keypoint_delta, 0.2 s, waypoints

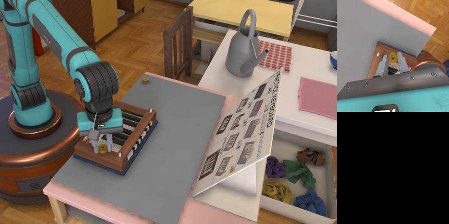R -139 613 558, -1 100 0, -97 -1 -26, 25. Camera 731, 5 64 76, 100 -8 0

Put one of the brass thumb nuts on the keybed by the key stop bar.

R543504510477499496527500504
